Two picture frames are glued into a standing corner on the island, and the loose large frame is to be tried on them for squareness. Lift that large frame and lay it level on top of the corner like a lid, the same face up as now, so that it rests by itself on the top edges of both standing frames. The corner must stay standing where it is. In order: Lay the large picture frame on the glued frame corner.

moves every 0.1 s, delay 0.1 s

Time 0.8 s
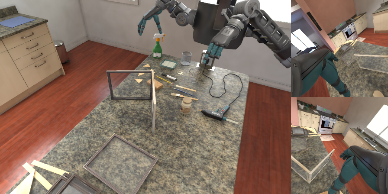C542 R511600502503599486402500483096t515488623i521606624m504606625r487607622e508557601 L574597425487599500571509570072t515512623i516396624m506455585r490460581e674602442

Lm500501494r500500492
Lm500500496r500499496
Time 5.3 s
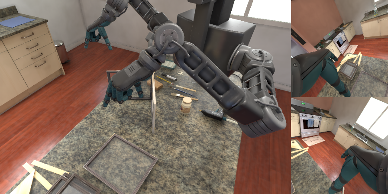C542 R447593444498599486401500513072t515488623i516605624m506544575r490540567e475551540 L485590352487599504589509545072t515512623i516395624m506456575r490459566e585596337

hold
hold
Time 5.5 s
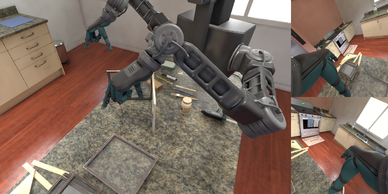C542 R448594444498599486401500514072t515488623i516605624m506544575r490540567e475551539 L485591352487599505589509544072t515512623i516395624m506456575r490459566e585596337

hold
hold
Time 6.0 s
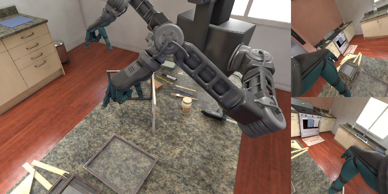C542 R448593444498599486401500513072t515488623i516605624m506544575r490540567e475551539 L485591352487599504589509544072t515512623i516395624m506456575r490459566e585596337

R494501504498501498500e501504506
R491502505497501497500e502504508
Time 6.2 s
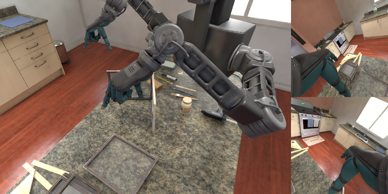C542 R447594445499599485401501514072t515488623i516605624m506544575r490540567e475552540 L485591352487599504589509544072t515512623i516395624m506456575r490459566e585596337

R489503507497501497500e501508510
R487504508497500496500e500511511
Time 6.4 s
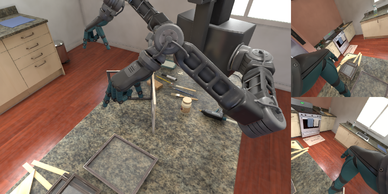C542 R444594446501598482401504514072t515488623i516605624m506544575r490540567e475553542 L485591352487599504589509544072t515512623i516395624m506456575r490459566e585596337

R486505509496500496500e501513512
R484506510495500495500e501515514
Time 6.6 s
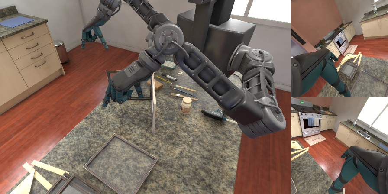C542 R442595448504598480401507514072t515488623i516605624m506544575r490540567e475555544 L485591352487599504589509544072t515512623i516395624m506456575r490459566e585596337

R483508510494500494500e500517514
R482510509493500494500e499519514
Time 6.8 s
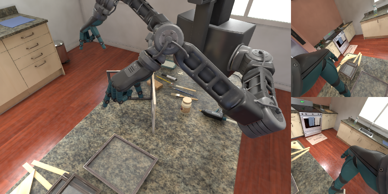C542 R438596450508597476402512514072t515488623i516605624m506544575r490540567e475559547 L485591352487599505589509544072t515512623i516395624m506456575r490459566e585596337

R482512508492499494500e498522513
R482515507492498494500e498524512
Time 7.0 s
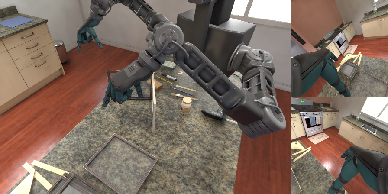C542 R434598451513595470402517513072t515488623i516605624m506544575r490540567e475563550 L485591352487599504589509544072t515512623i516395624m506456575r490459566e585596337

R482517505492497494500e497527511
R483519501491496494500e495529508
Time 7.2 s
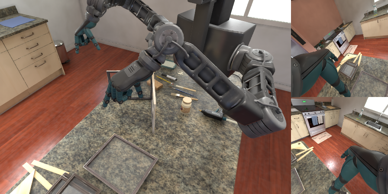C542 R431602453518592464403523510072t515488623i516605624m506544575r490540567e475568553 L485591352487599505589509544072t515512623i516395624m506456575r490459566e585596337

R485522497490496494500e494530506
R487524493490495494500e493530503
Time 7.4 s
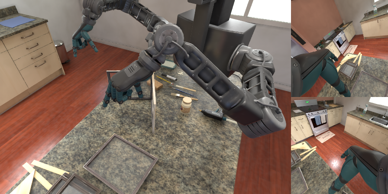C542 R427606453523588458404528505072t515488623i516605624m506544575r490540567e474574555 L485591352487599505589509544072t515512623i516395624m506456575r490459566e585596337

R489526489491493494500e491530499
R491527484491492495500e489530495
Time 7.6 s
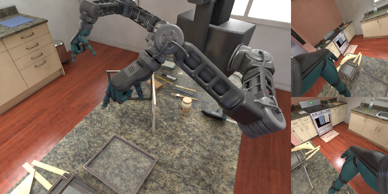C542 R425611451529583453405532498072t515488623i516605624m506544575r490540567e472581555 L485591352487599505589509544072t515512623i516395624m506456575r490459566e585596337

R494527478490491496500e488529493
R497527473491490496500
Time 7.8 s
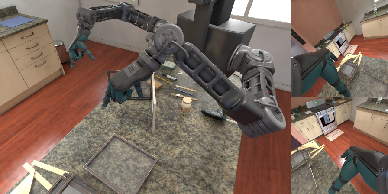C542 R423616447536579449407535490072t515488623i516605624m506544575r490540567e470588554 L485591352487599504589509544072t515512623i516395624m506456575r490459566e585596337

R500527469492489497500
R503527465492489499500
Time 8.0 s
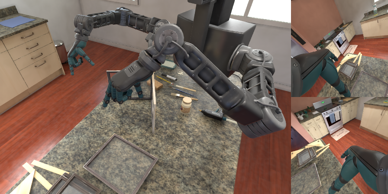C542 R423622440542574448409537480072t515488623i516605624m506544575r490540567e467594552 L485591352487599504589509544072t515512623i516395624m506456575r490459566e585596337

R507524462492489500500e486521479
R510522459494488501500e485509477
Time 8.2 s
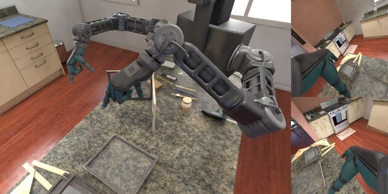C542 R424628432547571447412536470072t515488623i516605624m506544575r490540567e463601547 L485591352487599504589509544072t515512623i516395624m506456575r490459566e585596337

R511520458495487503500e485504475
R514521457495487504500e485505472
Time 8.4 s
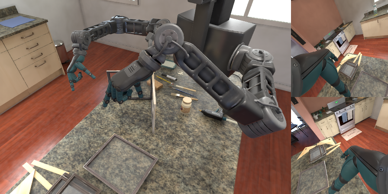C542 R426632424551569449414534461072t515488623i516605624m506544575r490540567e460604543 L485591352487599504589509544072t515512623i516395624m506456575r490459566e585596337

R516519458496487504500e486503471
R516517461497487506500e487500470
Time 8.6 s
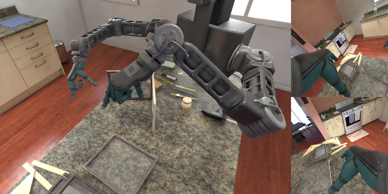C542 R429636414554569452418530451072t515488623i516605624m506544575r490540567e457605536 L485591352487599504589509544072t515512623i516395624m506456575r490459566e585596337

R515515463498488507500e488496470
R515514466499489508500e490495472
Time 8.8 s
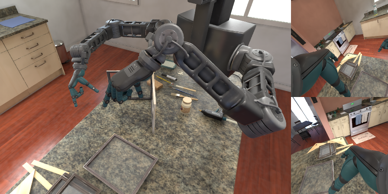C542 R432640406555571456422525442072t515488623i516605624m506544575r490540567e454605530 L485591352487599504589509544072t515512623i516395624m506456575r490459566e585596337

R513512469499489509500e491492472
R512511472500489509500e493490475
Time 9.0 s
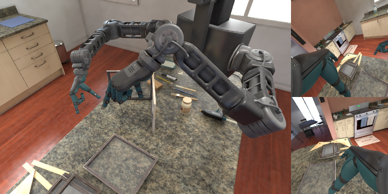C542 R436643399554574460426520436072t515488623i516605624m506544575r490540567e452604523 L485591352487599504589509544072t515512623i516395624m506456575r490459566e585596337

R509510476501490510500e494487476
R507509479501491510500e495485477
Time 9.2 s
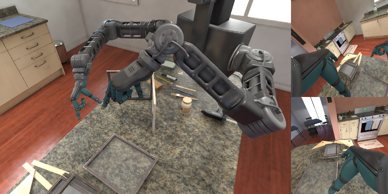C542 R438645393552578465430515430072t515488623i516605624m506544575r490540567e450602517 L485591352487599504589509544072t515512623i516395624m506456575r490459566e585596337

R504508483501492510500e496486480
R503506486501493510500e498486482 Le500499499
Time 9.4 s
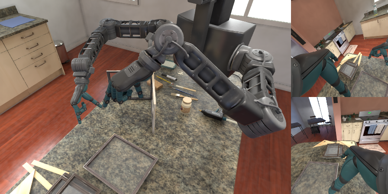C542 R439648389548582469434511425072t515488623i516605624m506544575r490540567e449598512 L485591352487599504589509544072t515512623i516395624m506456575r490459566e585596337

R501505488501494509500e499486484
R499505490501494508500e499487484
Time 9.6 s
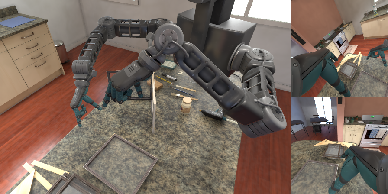C542 R439649386544585472438507422072t515488623i516605624m506544575r490540567e448595508 L485591352487599504589509544072t515512623i516395624m506456575r490459566e585596337

R498503492501495508500e500488488
R497502494501496507500e500489489
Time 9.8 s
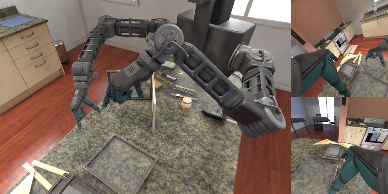C542 R439650384540588475441504420072t515488623i516605624m506544575r490540567e448593505 L485590352487599504589509544072t515512623i516395624m506456575r490459566e585596337

R498502496501497506500e501490493
R498500497501498505500e501491495
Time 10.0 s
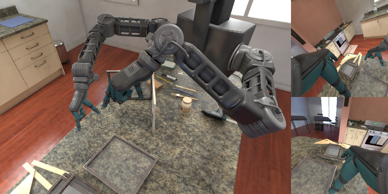C542 R438651383536590477443502418072t515488623i516605624m506544575r490540567e448590503 L485591352487599504589509544072t515512623i516395624m506456575r490459566e585596337

R498501498501498503500
hold
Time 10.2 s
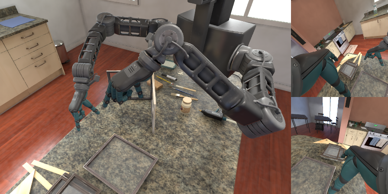C542 R437651383533592478444500417072t515488623i516605624m506544575r490540567e448588501 L485591352487599505589509545072t515512623i516395624m506456575r490459566e585596337

hold
hold
